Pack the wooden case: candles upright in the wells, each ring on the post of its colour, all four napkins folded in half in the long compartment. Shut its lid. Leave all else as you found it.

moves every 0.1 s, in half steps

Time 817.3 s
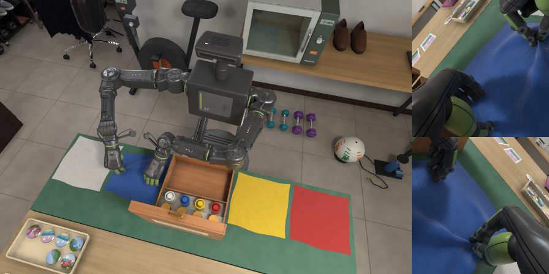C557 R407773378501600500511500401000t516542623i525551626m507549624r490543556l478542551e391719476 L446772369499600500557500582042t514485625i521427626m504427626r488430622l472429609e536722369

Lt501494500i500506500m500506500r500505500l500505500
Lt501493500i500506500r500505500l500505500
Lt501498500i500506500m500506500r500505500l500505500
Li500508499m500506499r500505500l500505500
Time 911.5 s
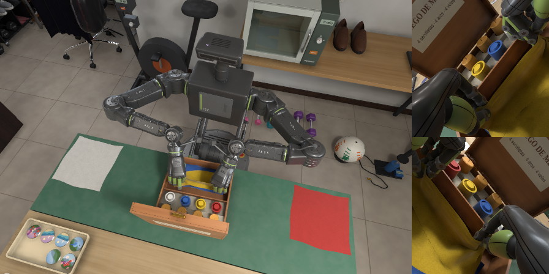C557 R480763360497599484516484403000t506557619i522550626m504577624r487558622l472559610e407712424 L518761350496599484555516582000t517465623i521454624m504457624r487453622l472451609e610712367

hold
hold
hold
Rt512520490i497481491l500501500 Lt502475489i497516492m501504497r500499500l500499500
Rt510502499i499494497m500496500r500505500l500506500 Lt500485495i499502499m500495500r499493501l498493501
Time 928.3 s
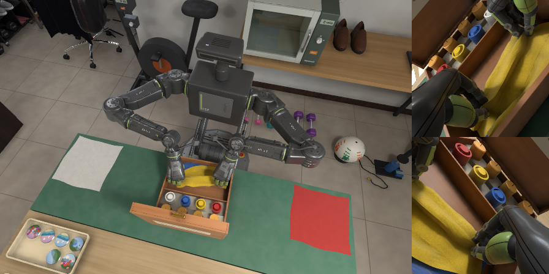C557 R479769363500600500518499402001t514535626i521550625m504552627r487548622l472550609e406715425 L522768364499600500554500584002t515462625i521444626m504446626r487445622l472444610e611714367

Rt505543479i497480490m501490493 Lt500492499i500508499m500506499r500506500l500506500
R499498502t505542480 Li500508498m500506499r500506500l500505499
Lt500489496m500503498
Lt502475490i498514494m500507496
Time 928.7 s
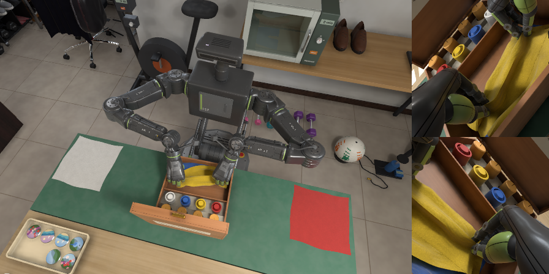C557 R479769363500600500518500402000t515538626i522551626m503554627r487548622l472549609e406715425 L522768364499600500554500584000t516461626i522446627m504450626r487452622l472451609e611714367

Lt503463483i498521491m501509495
Lt504462481i498523490m501510495
hold
hold
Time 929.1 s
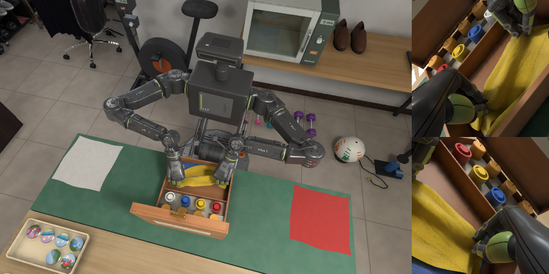C557 R479769363500600500518499402000t515538626i522552626m503554627r487548622l472549609e406715425 L522768364499600500554500584000t515457625i520444627m503450625r487453622l472451609e611714367

hold
hold
hold
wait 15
R501490503 L498490496
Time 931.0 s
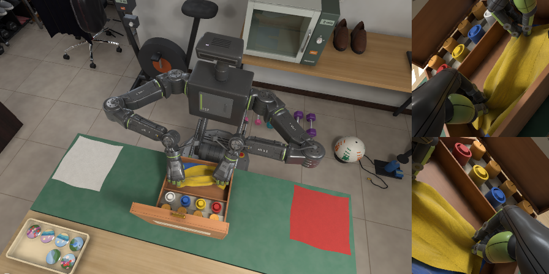C557 R479769363500600500518500402000t515538626i522552626m503554627r487548622l472549609e406715425 L522768364500600500554500584000t515457625i521444627m503450625r487453622l472451609e611714367

R501480503 L498480492
R501470503 L497470489
R500464504e500474504 L498466487
R500462504 L497464489
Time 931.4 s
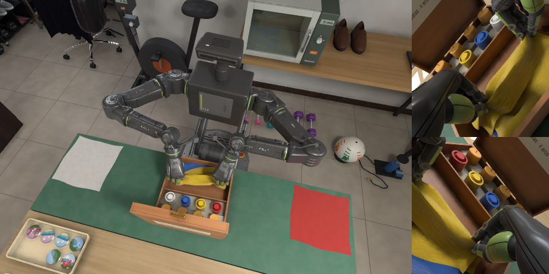C557 R479763364500600499518499402000t515538626i522552626m503554627r487548622l472549609e406711425 L521762361499600500554500584000t515457625i521444627m503450625r487453622l472451609e611711367

R501464505500502500500 L498464492
R501464505 L498462492
R501464505 L497462493500502500500e502476504
R501462505 L499462495
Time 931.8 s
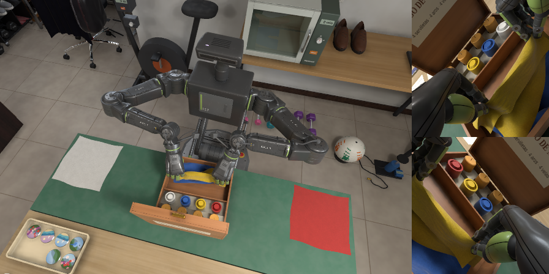C557 R479755364500600499517499402000t515538626i522552626m503554627r487548622l472549609e406707426 L521754359500600500555500583000t515457625i521444627m503450625r487453622l472451609e611707368

R501462505 L499462497
R500466504501502498500 L499464497
R501468503 L499466497
R500474504 L499474497500502500500
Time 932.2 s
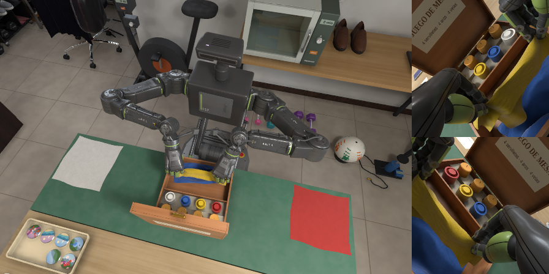C557 R479748365501600500516500401000t515538626i522552626m503554627r487548622l472549609e407704427 L520747358500600500555500583000t515457625i521444627m503450625r487453622l472451609e611703369

R501480505 L499480497
R501488503 L500488500
hold
hold
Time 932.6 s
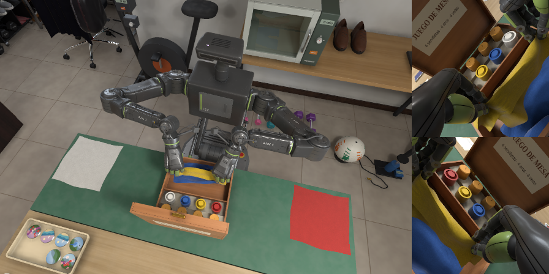C557 R479747365501600500516500401000t515538626i522552626m503554627r487548622l472549609e407703427 L520745358499600500556500583000t515457625i521444627m503450625r487453622l472451609e611702369

hold
hold
hold
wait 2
R501478503 L501478503
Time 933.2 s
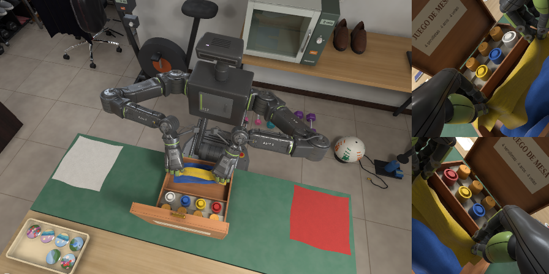C557 R479747365501600500516500401000t515538626i522552626m503554627r487548622l472549609e407703427 L520745358499600500556500583000t515457625i521444627m503450625r487453622l472451609e611702369

R500456504 L501456503
R500448504 L500448504
R501452505 L501454505
R503460507e507474504 L503460507
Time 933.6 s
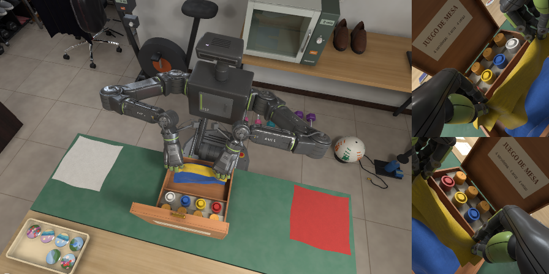C557 R479737366501600500516500401000t515538626i522552626m503554627r487548622l472549609e407699427 L520736358499600500556500583000t515457625i521444627m503450625r487453622l472451609e611699370

R505464508 L505462508e504476509
R522466514 L521464512
R542466519 L542468516
R565474521 L565476516
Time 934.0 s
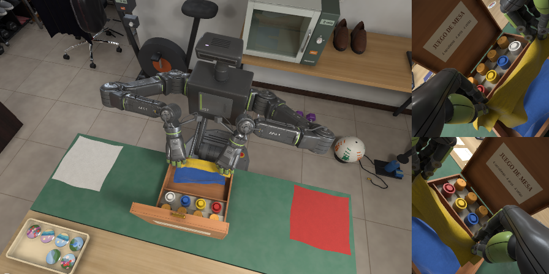C557 R484730368501600500516500401000t515538626i522552626m503554627r487548622l472549609e410693426 L525729360499600500556500583000t515457625i521444627m503450625r487453622l472451609e615695373

R581480517 L581482514
R587490511 L586490508
R587496504 L588496502
R593498498502500501500e580470450 L594500496501500498500
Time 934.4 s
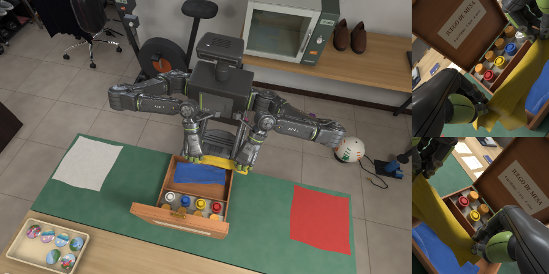C557 R502728370501600500516500401000t515538626i522552626m503554627r487548622l472549609e423687416 L543727362499600500556500583000t515457625i521444627m503450625r487453622l472451609e630701384

R599498495e591470450 L600500493
R606500492e596478453 L604500491504500498500
R604502491503500499500e600484458 L604502491
R601502491 L601502489
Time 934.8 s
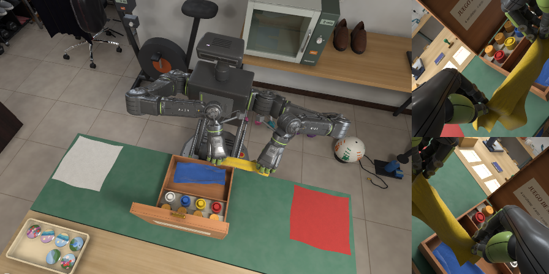C557 R524728368500600502516502401000t515538626i522552626m503554627r487548622l472549609e443682406 L566727360500600502556498583000t515457625i521444627m503450625r487453622l472451609e645711400

R597500491503500499500 L596502488502500497500
R589502493e592480491 L587504492
R576504495501500498500e582474500 L576504495504500498500
R559504499501500498500 L559504499
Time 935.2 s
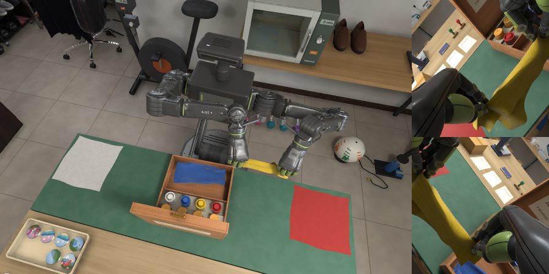C557 R544729367499600504516504401000t515538626i522552626m503554627r487548622l472549609e463678403 L585728358501600504556496583000t515457625i521444627m503450625r487453622l472451609e651717414

R545506504503500499500 L546508502
R531514507 L529516506502500497500
R522524511 L520522510
R516536512 L516532512
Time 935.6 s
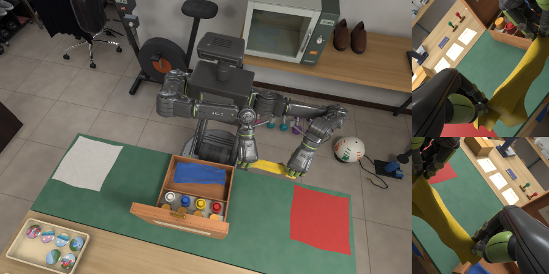C557 R552733368499600506516506401000t515538626i522552626m503554627r487548622l472549609e471679402 L593732359503600505556494583000t515457625i521444627m503450625r487453622l472451609e653720421

R513546513503500499500 L513540513501500498500e506522536
R510548511 L510542511e503520530
R505544508 L505538508
R501526503e508520491 L501522503
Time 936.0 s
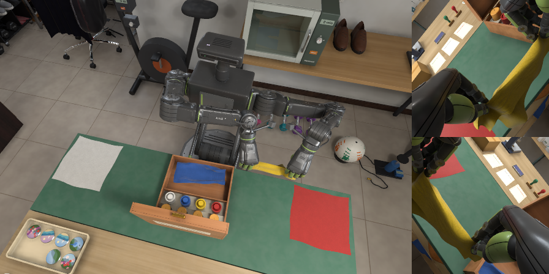C557 R555743370500600507516507402000t515538626i522552626m503554627r487548622l472549609e473683400 L596741361503600506556493583000t515457625i521444627m503450625r487453622l472451609e654724428

L499506502
L497498501
hold
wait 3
R496498500 L497498498
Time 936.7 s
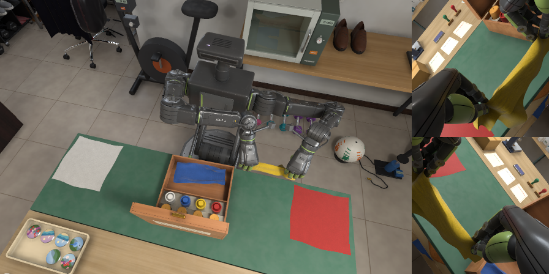C557 R555744370500600507516507402000t515538626i522552626m503554627r487548622l472549609e473685399 L596742361503600506556493583000t515457625i521444627m503450625r487453622l472451609e654724428

hold
hold
hold
hold
R497514501497500501500 L498508499499500502500
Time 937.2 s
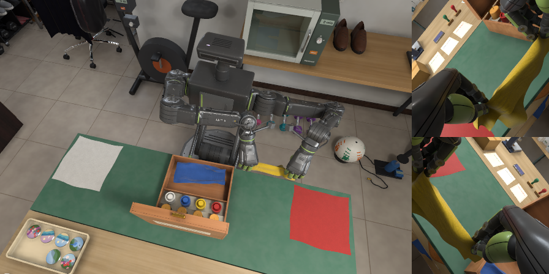C557 R554744370500600507516507402000t515538626i522552626m503554627r487548622l472549609e473685399 L596742361503600506556493583000t515457625i521444627m503450625r487453622l472451609e654724428

R498528499496500500500 L498518496496500502500
R498532499494500499500 L497522493495500504500
R498530499494500499500e503522490 L495520492495500504500
R497528501494500499500e501530487 L496520491493500503500
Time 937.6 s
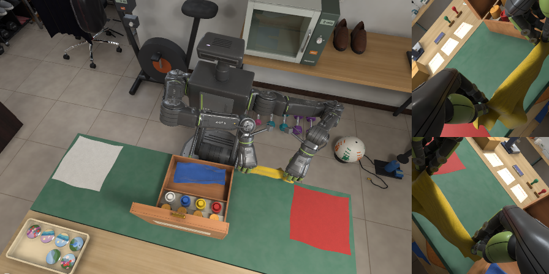C557 R554750370500600503516503401000t515538626i522552626m503554627r487548622l472549609e473688398 L595747359501600503556497583000t515457625i521444627m503450625r487453622l472451609e654725431

R498526499494500499500e501532487 L496518488493500503500
R496524495494500499500e502528489 L494516487493500503500
R495524492493500500500e501528491 L495514485493500503500
R495520490491500499500e501530491 L495514481492500505500
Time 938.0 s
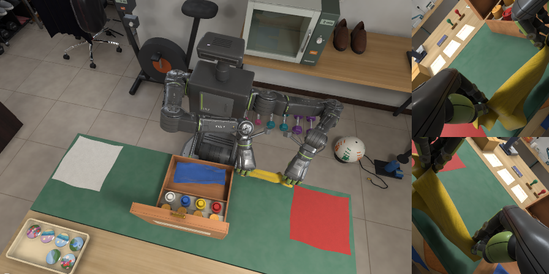C557 R554756369501600498516498401000t515538626i522552626m503554627r487548622l472549609e472694395 L594751356498600498556502583000t515457625i521444627m503450625r487453622l472451609e654726433

R496520488492500498500e498528492 L495514478492498505500
R493518484492500498500e500526493 L493512477492498505500
R493516481491500499500e497526493 L491512476495500504500
R494512480491500499500e497528493 L492514474495500504500
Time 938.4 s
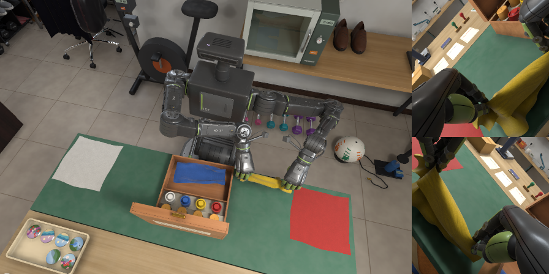C557 R553760365502600492516491402000t515538626i522552626m503554627r487548622l472549609e471700394 L593754351495600493555508583000t515457625i521444627m503450625r487453622l472451609e654725432

R494512480494500499500i496478490e497528493 L492518474492500505500
R493510477494500499500e492536493 L493518473492500505500
R491510476494500499500e492542493 L493518473493500503500
R491510476494500499500e496536495 L492518474495500501500
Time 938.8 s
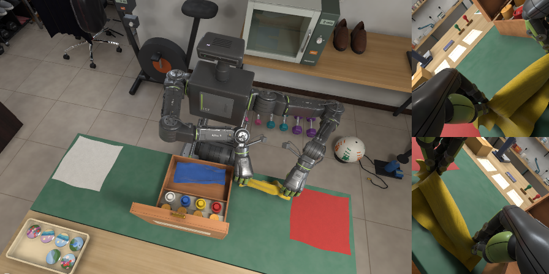C557 R552763360503599487516487402000t514538626i522551626m503554627r487548622l472549609e469708392 L592758345492599489555514582000t515457625i521444627m503450625r487453622l472451609e654725430

R493506477494500499500e495528497 L491516476496500502500
R494506480e499526497 L493514477496500502500
R495504481e501520498 L495514478
R494504482498500499500e501522498 L494512480
